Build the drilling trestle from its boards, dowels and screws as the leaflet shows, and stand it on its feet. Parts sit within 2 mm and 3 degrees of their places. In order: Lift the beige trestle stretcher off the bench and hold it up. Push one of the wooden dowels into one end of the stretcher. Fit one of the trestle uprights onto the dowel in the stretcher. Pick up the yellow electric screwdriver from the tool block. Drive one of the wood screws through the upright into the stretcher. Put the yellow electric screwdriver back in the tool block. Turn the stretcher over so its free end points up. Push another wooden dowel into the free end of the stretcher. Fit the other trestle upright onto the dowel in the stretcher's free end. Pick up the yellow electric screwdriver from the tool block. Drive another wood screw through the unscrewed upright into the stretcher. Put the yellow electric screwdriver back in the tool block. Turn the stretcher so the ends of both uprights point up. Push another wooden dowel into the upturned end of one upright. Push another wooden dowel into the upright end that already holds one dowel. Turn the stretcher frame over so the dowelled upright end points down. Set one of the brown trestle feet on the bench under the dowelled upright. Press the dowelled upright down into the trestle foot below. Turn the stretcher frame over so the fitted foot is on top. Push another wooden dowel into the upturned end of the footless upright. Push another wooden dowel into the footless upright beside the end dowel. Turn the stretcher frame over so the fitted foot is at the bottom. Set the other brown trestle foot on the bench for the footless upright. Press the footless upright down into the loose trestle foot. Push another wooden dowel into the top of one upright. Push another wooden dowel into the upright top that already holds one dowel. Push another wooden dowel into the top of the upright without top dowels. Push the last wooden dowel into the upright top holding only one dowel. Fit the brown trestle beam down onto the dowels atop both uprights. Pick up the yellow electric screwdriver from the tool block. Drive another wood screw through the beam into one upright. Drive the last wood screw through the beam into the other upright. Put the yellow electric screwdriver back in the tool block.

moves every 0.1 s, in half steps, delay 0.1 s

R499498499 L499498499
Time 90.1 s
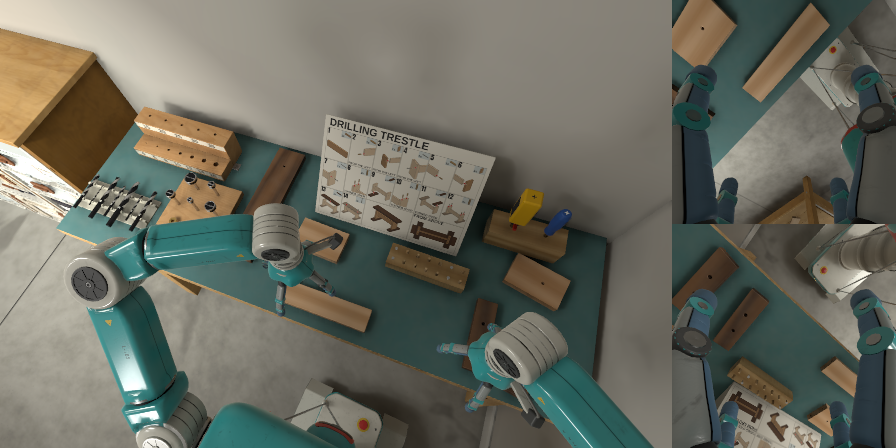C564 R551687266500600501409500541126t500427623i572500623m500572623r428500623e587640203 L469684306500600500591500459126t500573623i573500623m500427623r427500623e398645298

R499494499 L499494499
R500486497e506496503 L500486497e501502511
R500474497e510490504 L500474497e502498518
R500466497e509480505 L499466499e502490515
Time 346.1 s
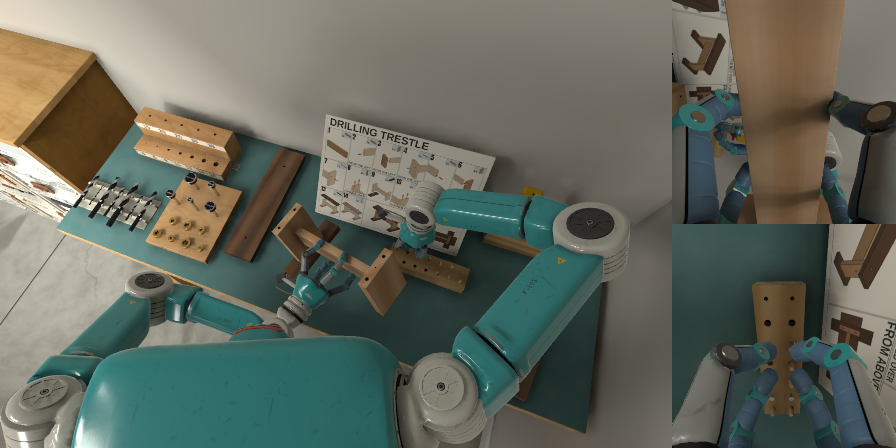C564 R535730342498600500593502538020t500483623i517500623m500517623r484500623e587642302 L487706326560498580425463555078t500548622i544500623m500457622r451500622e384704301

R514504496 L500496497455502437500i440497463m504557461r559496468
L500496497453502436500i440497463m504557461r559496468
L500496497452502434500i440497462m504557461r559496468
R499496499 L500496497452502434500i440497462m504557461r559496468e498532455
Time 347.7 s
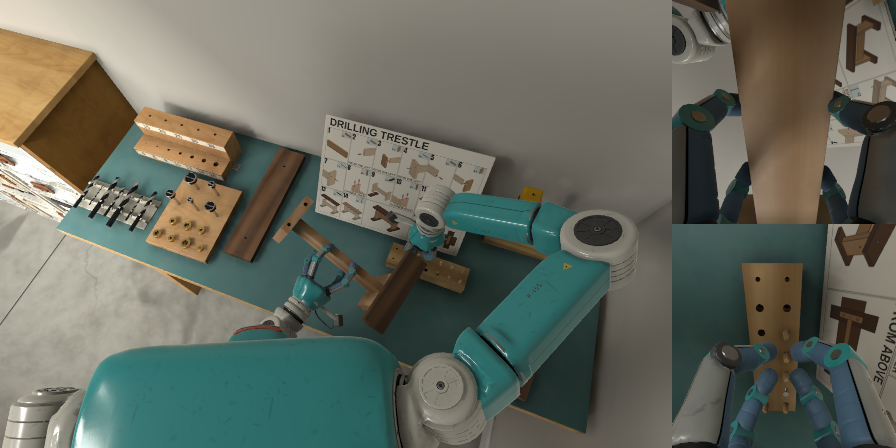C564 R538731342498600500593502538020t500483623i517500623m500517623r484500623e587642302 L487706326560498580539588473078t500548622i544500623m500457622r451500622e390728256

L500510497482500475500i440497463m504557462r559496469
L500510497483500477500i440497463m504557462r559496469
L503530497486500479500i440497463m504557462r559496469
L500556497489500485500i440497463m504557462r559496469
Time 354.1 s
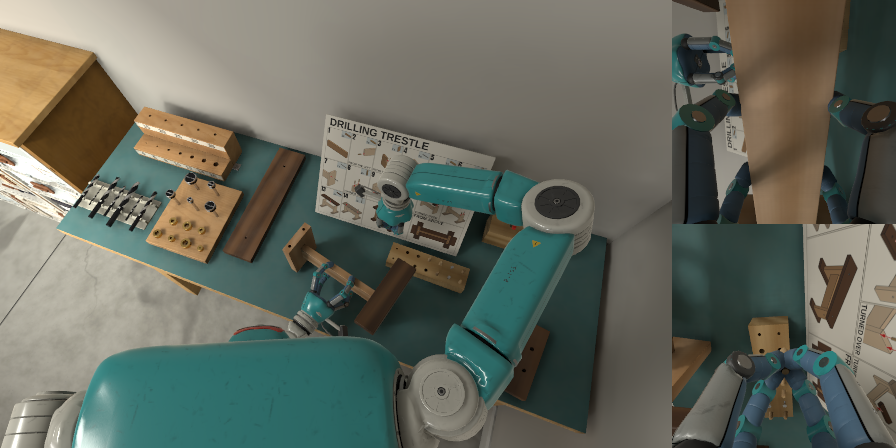C564 R517719353500600500595500531001t500494622i507500622m500509623r493500622e574639314 L487736326560498580558570458078t500548622i544500623m500457622r451500622e396728240

R402464519500508500500 Li440496463m504557461r558496469
R399472511501506501500 Li440496463m504557461r558496469
R399476498501506501500 Li440496463m504557461r558496469
R403476485501506499500 Li440496463m504557461r558496469
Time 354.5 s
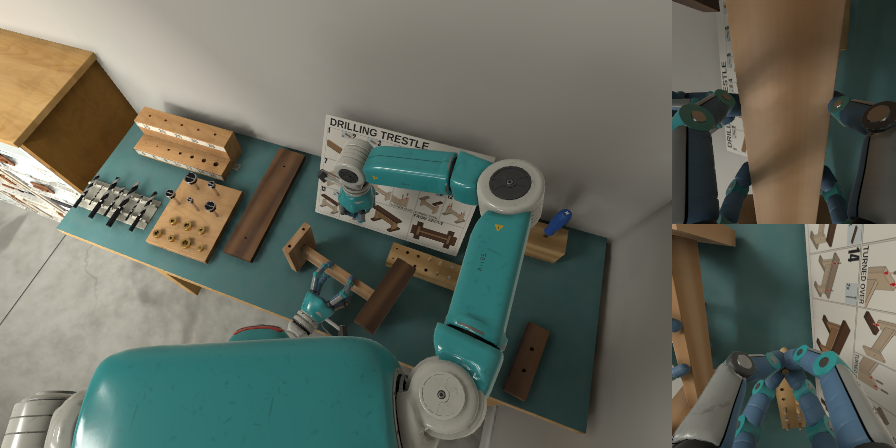C564 R492711357500600500597500526001t500494622i507500622m500509623r493500622e554638325 L487736326560498580558570458078t500548622i544500623m500457622r451500622e396729240

R414480476501506499500 Li440496463m504557461r558496469
R419480470501506501500 Li440496463m504557461r558496469
R425480464500506500500t500519486i473501478m500469474r529501477 Li440496463m504557461r558496469
R427480458500506500500i473501478r529501477 Li440496463m504557461r558496469
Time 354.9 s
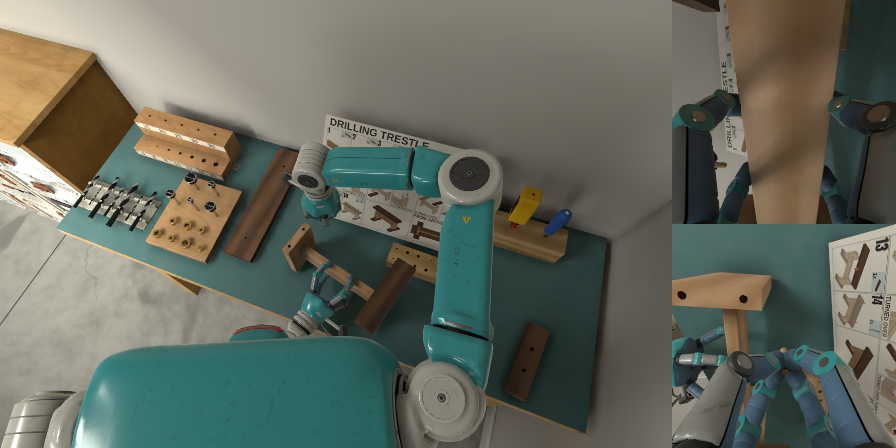C564 R476708352500600500598500522001t500494622i507500622m500509623r493500622e544637328 L487736326560498580558570458078t500548622i544500623m500457622r451500622e396729240

R428484454500506500500i473501478r529501477e444488506 Li440496463m504557461r558496469
R431488451500506500500i473501479m500469475r529501477e443486503 Li440496463m504557461r558496469
R441498458i473501479r529501477 Li440496463m504557461r558496469
R456508468500502500500i473502479r529501477 Li440496463m504557461r558496469
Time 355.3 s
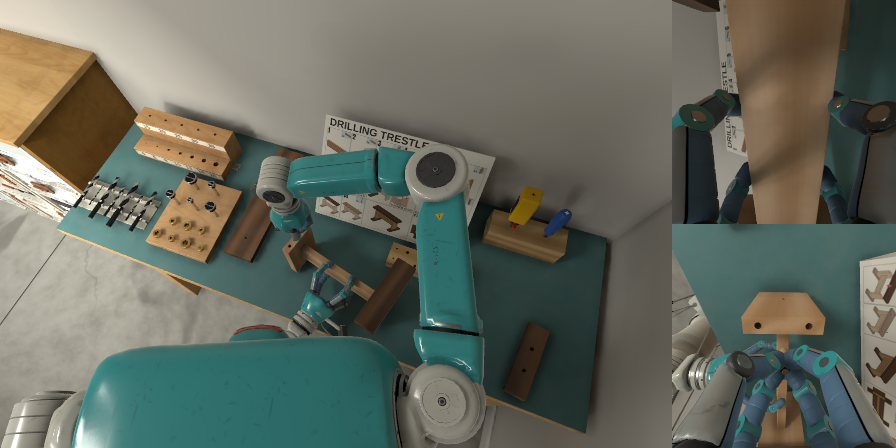C564 R459706341501600500598499517001t500494622i507500622m500509623r493500623e528635329 L487736326560498580558570458078t500548622i544500623m500457622r451500622e396729240

R475510483i473502479r529502477 Li440496463m504557461r558496469
R491512492501502501500i473502479r529502477 Li440496463m504557461r558496469
R498508496i473502479r529502477 Li440496463m504557461r558496469
Rt500519487i473502479r529502477 Li440496463m504557461r558496469
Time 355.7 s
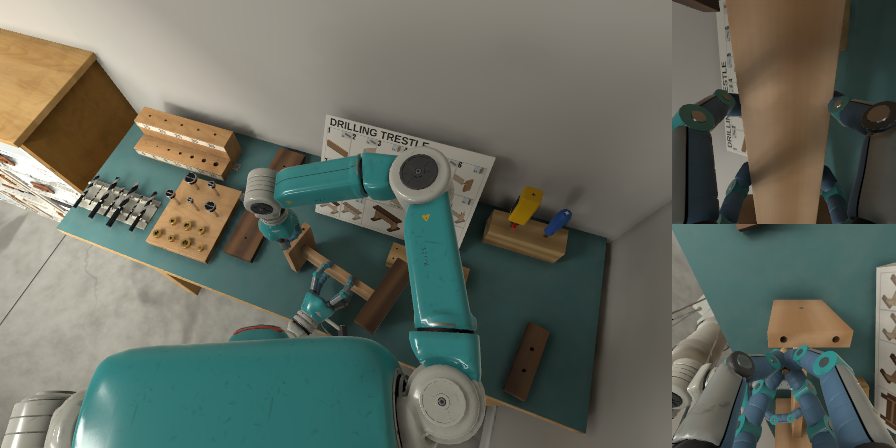C564 R456708339500600500599500516001t500494622i507500622m500509623r493500623e525636329 L487736326560498580558570458078t500548622i544500623m500457622r451500622e396729240

Ri473502479r529502477 Li440496463m504557461r558496469
R501498499i473502479r529502477 Li440496463m504557461r558496469
R501498499i473502479m500469474r529502477 Li440496463m504557461r558496469
Ri473502479r529502477 Li440496463m504557461r558496469
Ri473502479r529502477 Li440496463m504557461r558496469
Ri473502479r529502477 L499500499i440496463m504557461r558496469
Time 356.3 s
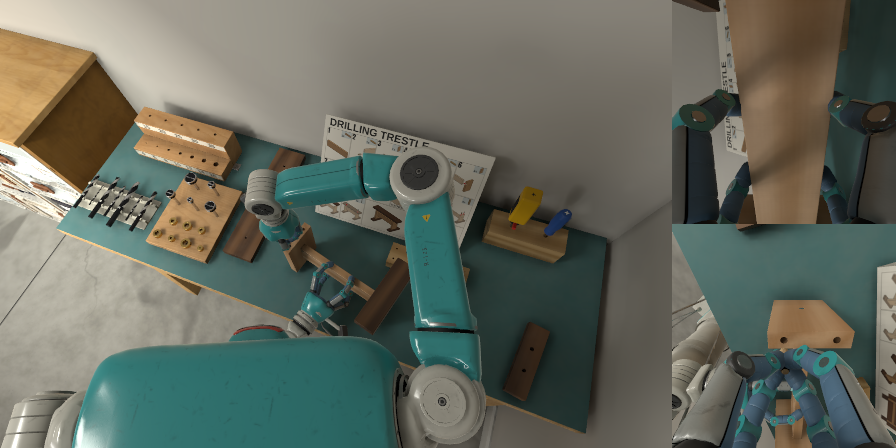C564 R456709339500600500599500516001t500494622i507500622m500508623r493500623e525636330 L487736326560498580558570458078t500548622i544500623m500457622r451500622e396729240

Ri473502479r529502477 L499506499i440496463m504557461r558496470
Ri473502479r529502477 L500506497i440496463m504557461r558496470
Ri473502479r529502477 L501506499i440496463m504557461r558496470
Ri473502479r529502477 L500506500i440496463m504557461r558496469
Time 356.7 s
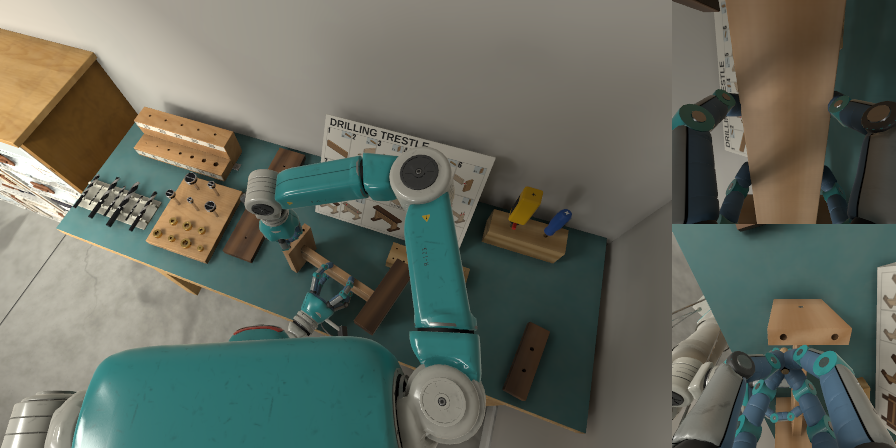C564 R456709339500600500599500516001t500494622i507500622m500508623r493500623e525636330 L487738326560498580558570458078t500548622i544500623m500457622r451500622e395729243

Ri473502479r529502477 L499506499i440496463m504557461r558496470
Ri473502479r529502477 L500494497i440496463m504557461r558496469
Ri473502479r529502477 Li440496463m505557461r557496469
Ri473502479r529502477 Li440496463m504557461r558496469
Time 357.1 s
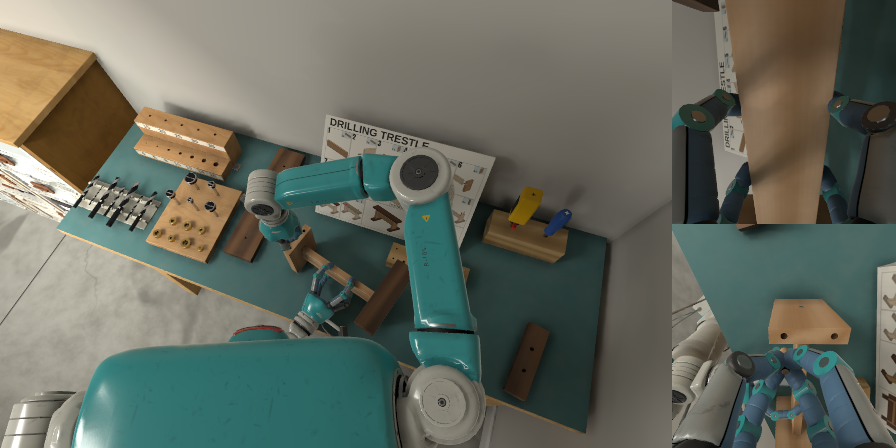C564 R456709339500600500599500516001t500494622i507500622m500508623r493500623e525636330 L487738326560498580558570458078t500548622i544500623m500457622r451500622e395729243

Ri473502479r529502477 Li440496463m505557461r558496470
Ri473502479r529502477 Li440496463m505557461r558496470
Ri473502479r529502477 Li440496463m505557461r558496470
R500500497i473502479r529502477 Li440496463m505557461r558496470
R500504497i473502479r529502477 Li440496463m505557461r558496470
R500506497i473503479r529502477 L499496499i440496463m505557461r558496470
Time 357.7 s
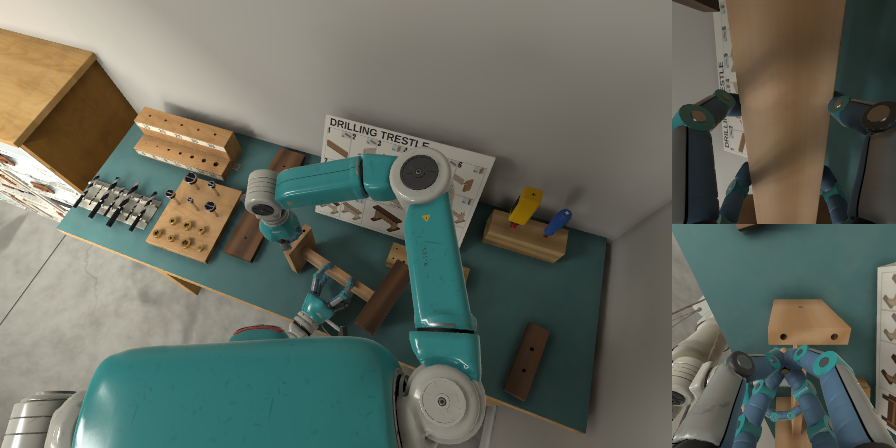C564 R456709339500600500599500516001t500494622i507500622m500508623r493500623e525637330 L487738326560498580558570458078t500548622i544500623m500457622r451500622e395729243

R499506499i473503479r529503477 Li440496463m505557461r558496470
R499506499i473503479r529503477 Li440496463m505557461r557496470
R499506499i473503479r529503477 Li440496463m505557461r557496470
R500508497i473503479r529503477 Li440496463m505557461r557496470
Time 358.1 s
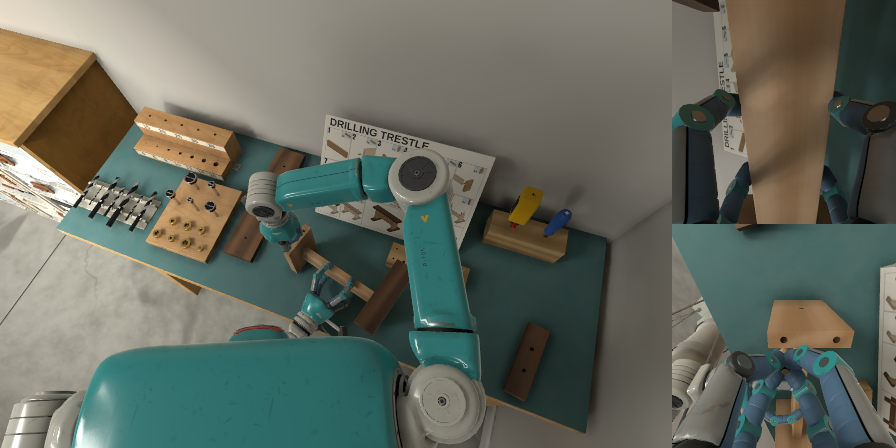C564 R456711339500600500599500516001t500494622i507500622m500508623r493500623e525638330 L487738326560498580558570458078t500548622i544500623m500457622r451500622e395729243

R500508497i473503479r529503477 Li440496463m505557461r557496470
R500506497i473503479m499468473r529503477 Li440496463m505557461r557496470
R500506500i473503479r529503477 Li440496463m505557461r557496470
R500506500i473503479r529503477 Li440496463m505557461r557496470
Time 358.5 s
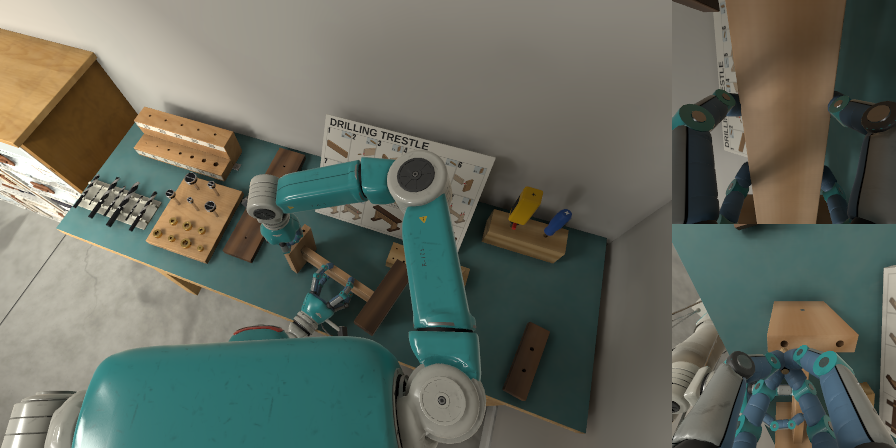C564 R456713339500600500599500516001t500494622i507500622m500508623r493500623e525639330 L487738326560498580558570458078t500548622i544500623m500457622r451500622e395729243

R500508497i473503479r529503477 Li440496463m505557461r557496470
R500508497i473503479r529503477 Li440496463m505557461r557496470
R500508497i473503479r529503477 Li440496463m505557461r557496470
R500508500i473503479r529503477 Li440496463m505557461r557496470
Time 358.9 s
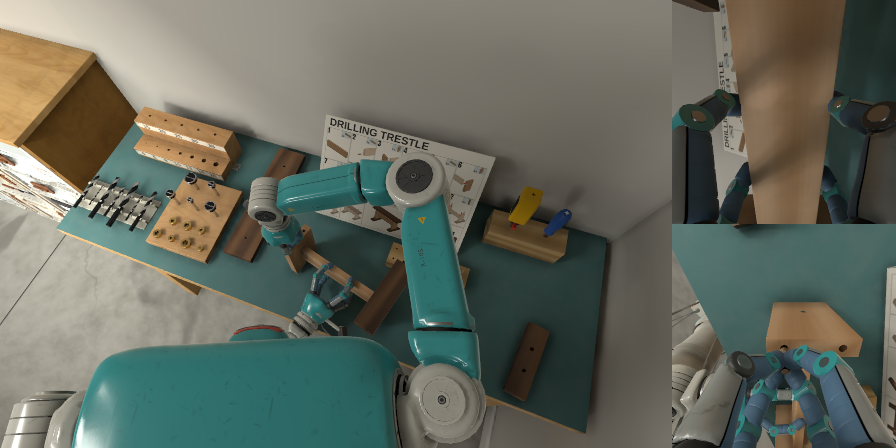C564 R456715339500600500599500516001t500494622i507500622m500508623r493500623e524641330 L487738326560498580558570458078t500548622i544500623m500457622r451500622e395729243

R500510500i473503479r529503476 Li440496463m505557461r557496470
R503510497i473503479r529503477 Li440496463m505557461r557496470
R503512497i473503479r529503477 Li440496463m505557461r557496470
R503514497i473503479r529503477 Li440496463m505557461r557496470
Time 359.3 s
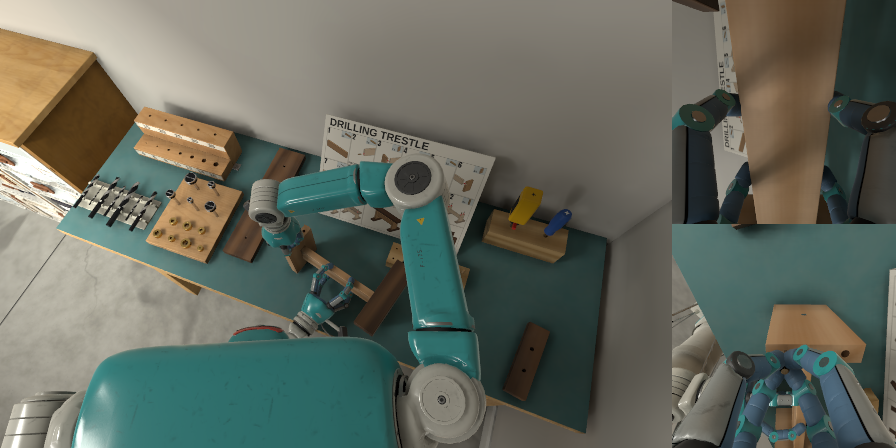C564 R455717339500600501599500516001t500493623i507500622m500508623r493500622e524642330 L487738326560498580558570459078t500548622i544500623m500457622r451500622e394729243

R500498500500500500500i473503479r529503477 Li440496463m505557461r557496470
R501496499i473503479r529503477 Li440496463m505557461r557496470
Ri473503479r529503477 Li440496463m505557461r557496470
Ri473503479r529503477 Li440496463m505557461r557496470
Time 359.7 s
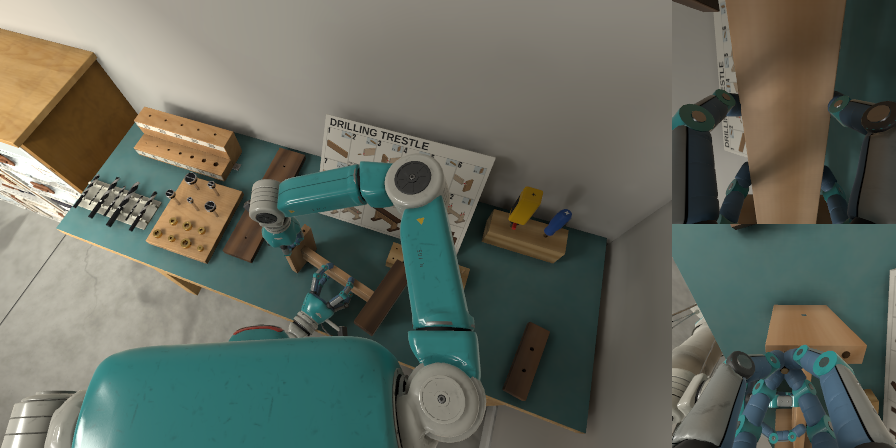C564 R455717339500600500599500516001t500493623i508500622m500508623r493500622e524642330 L487738326560498580558570458078t500548622i544500623m500457622r451500622e394729243

Ri473503479r529503477 Li440496463m505557461r557496470
Ri473503479r529503477 Li440496463m505557461r557496470
Rt500518487i474502480m499470475r528502478 Li440496463m505557461r557496470
Rt500509495i486502492m500484490r515502491 Li440496463m505557461r557496470
R501500499t500499500i500500501m500500501r500500501 Li440496463m505557461r557496470
Rt500498500i501500500m500502500r498500500 Li440496463m505557461r557496470
R501498499t500498500i502500500m500503500r497500500 Li440496463m505557461r557496470
R501496499t500497499i503500499m500504499r497500499 Li440496463m505557461r557496470
R500494497t500491499i509500499m500509499r491500499 Li440496463m505557461r557496470
R500488497t500481499i520500499m500516500r483500500 Li440496463m505557461r557496470
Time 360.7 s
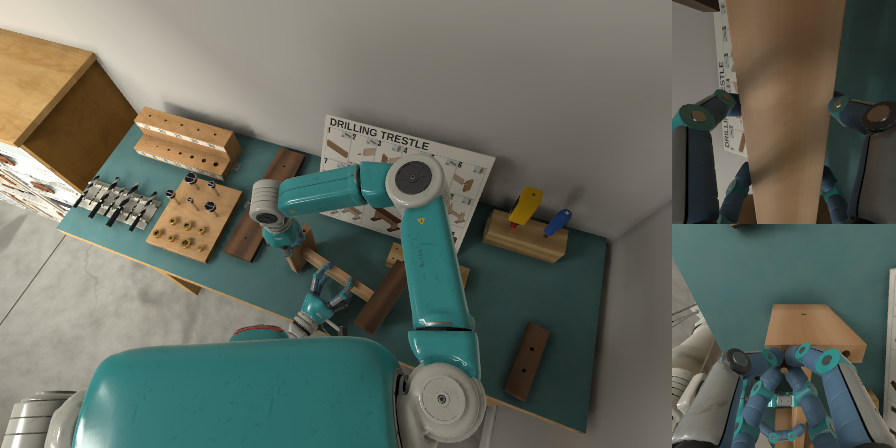C564 R456717339500600500599500516009t500489623i511500623m500511623r489500623e524641330 L487738326560498580558570458078t500548622i544500623m500457622r451500622e395729243

R501478499t500477500i524500500m500522500r477500500 Li440496463m505557461r557496470
R501474496i518500501m500518501r481500501 Li440496463m505557461r557496470
R501476490 Li440496463m505557461r557496470
R502484483 Li440496463m505557461r557496470
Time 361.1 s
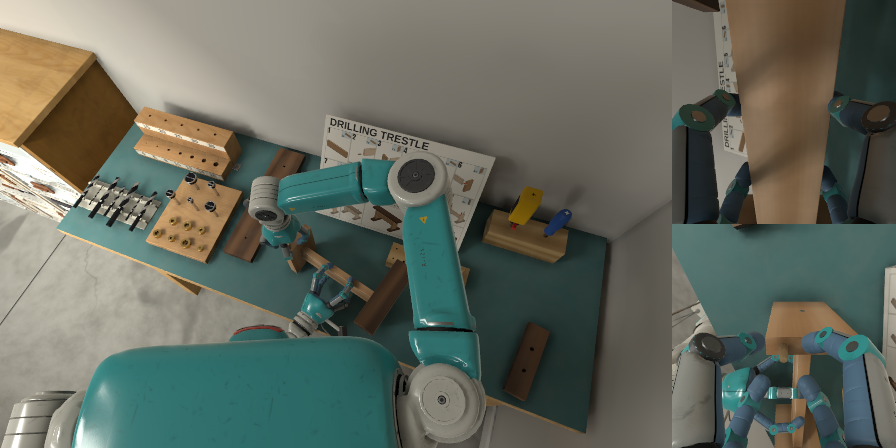C564 R456713339500600500599500516051t500467623i532500623m500531623r469500623e525639330 L487738326560498580558570458078t500548622i544500623m500457622r451500622e395729243

R505490477 Li440496463m505557461r557496470
R506494473 Li440496463m505557461r557496470
R504496471m500501500 Li440496463m505557461r557496470
R503500476 Li440496463m505557461r557496470
